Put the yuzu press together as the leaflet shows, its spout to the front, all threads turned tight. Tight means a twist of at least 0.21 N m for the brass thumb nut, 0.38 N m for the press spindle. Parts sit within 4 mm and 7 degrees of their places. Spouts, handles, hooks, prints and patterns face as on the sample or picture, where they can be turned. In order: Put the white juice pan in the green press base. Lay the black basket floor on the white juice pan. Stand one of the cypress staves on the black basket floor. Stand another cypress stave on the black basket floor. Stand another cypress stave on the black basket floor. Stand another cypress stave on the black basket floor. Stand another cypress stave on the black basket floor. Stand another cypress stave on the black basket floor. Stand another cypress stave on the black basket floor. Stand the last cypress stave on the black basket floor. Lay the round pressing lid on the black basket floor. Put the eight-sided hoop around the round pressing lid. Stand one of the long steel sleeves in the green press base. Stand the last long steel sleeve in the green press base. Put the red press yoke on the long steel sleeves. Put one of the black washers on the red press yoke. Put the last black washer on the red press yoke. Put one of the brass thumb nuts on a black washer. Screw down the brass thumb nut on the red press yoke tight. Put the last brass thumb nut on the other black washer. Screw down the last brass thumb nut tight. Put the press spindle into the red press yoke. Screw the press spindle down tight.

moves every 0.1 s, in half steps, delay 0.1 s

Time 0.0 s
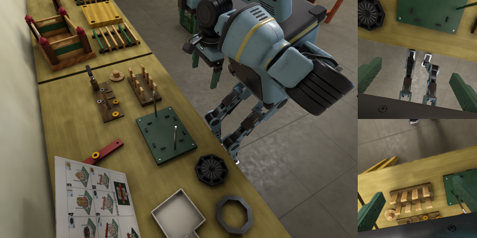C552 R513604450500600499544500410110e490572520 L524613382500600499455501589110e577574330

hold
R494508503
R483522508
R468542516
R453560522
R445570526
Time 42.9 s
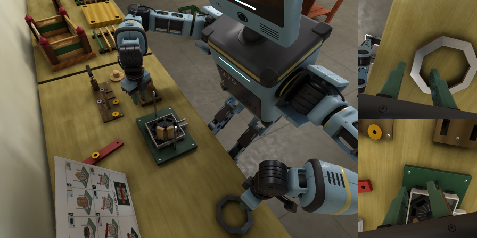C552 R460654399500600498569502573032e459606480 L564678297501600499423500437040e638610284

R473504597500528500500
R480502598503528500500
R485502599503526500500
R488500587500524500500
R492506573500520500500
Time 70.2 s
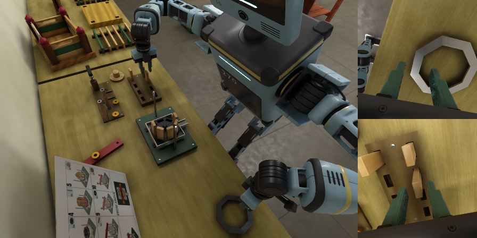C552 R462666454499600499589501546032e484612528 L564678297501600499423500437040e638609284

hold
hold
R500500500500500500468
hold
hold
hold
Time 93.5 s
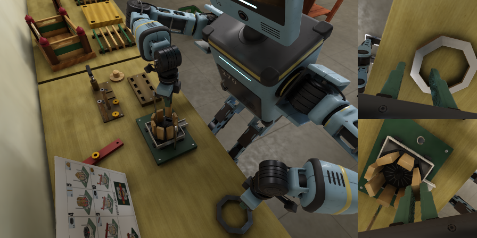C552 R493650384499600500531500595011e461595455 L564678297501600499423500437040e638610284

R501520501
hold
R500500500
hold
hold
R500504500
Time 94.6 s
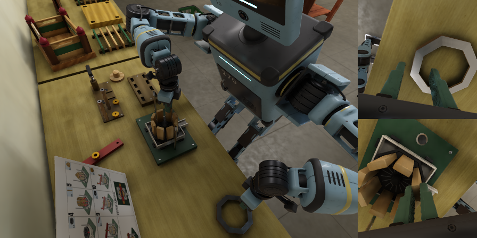C552 R493658384499600500531501595011e460599454 L564678297501600499423500437040e638609284

R500512500
R500510500
R500510500
R500510500
R500506500
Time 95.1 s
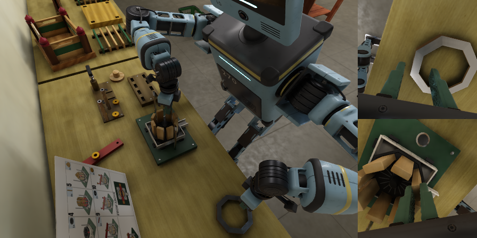C552 R493661384499600500531500595011e460600454 L564678297501600499423500437040e638609284

hold
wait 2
R500502500500500500513
hold
R500500500
hold
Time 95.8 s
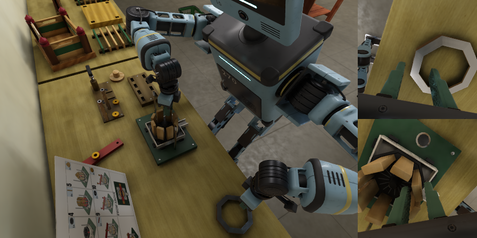C552 R493661384499600500531501595024e460601454 L564678297501600499423500437040e638609284

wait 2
R499480501
R493464504500502500536
R470466517
R444480536500502500500e495490556
R423490550500504500500
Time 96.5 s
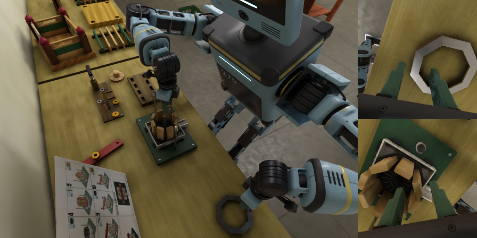C552 R490656386499600500532501595048e460599457 L564678297501600499423500437040e638609284

R413498559500504500500
R411508563500504500500
R413514568501506501500e503516582
R415516571501506501500e509512580
R420516572500504500500e511514580
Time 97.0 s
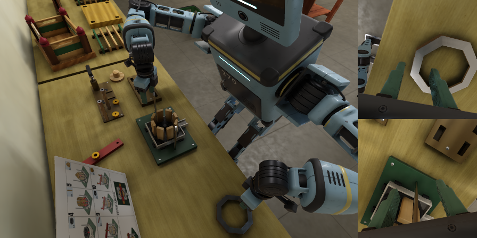C552 R468656402499600499536501593060e459601479 L564678297501600499423500437040e638610284

R422516575500504500500e514518574
R424516577500504500500e517516569
R424518579500506500500e520516563
R426516580e522514562
R431516584501504501500
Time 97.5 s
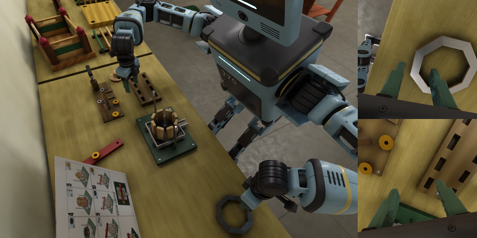C552 R445661425500600499540501592060e465606502 L564678297501600499423500437040e638609284

R433518587501506501500
R436516587500506500500
R438516588500504500500
R440516591500504500500
R446516592500506500500e521506535
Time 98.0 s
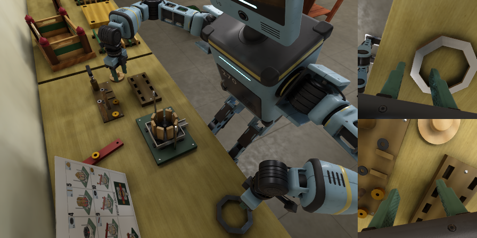C552 R428665449500600499544501590060e472610514 L564678297501600499423500437040e638610284

R452516586e519502529
R456516573501504501500
R471524549
R486530524
R496522507
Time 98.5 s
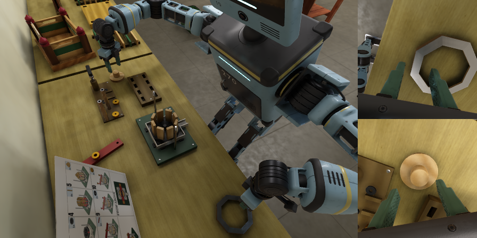C552 R417670467500600499547501588060e475611519 L564678297501600499423500437040e638610284

hold
R500500500
hold
R500500500
R501512499
R501524499
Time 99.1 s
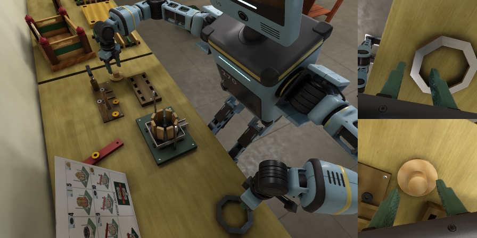C552 R417673468499600499547501588060e475612519 L564678297501600499423500437040e638610284

R500534500
R500536500
R500528500
R500518500
hold
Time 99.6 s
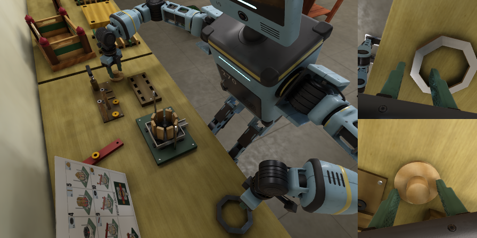C552 R417680468500600499547501588060e474614518 L564678297501600499423500437040e638610284

hold
R500500500500500500460
R500500500500500500460
R500500500500500500460
R500500500500500500462
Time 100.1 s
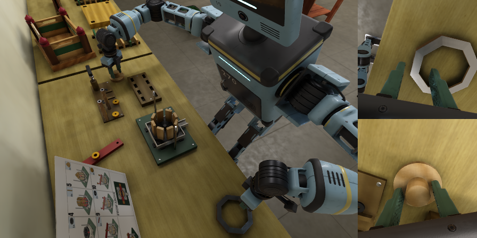C552 R417681468499600499547501588035e474614518 L564678297501600499423500437040e638610284

hold
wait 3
R501478499
R502458493
R511446473
R523448448500496500500
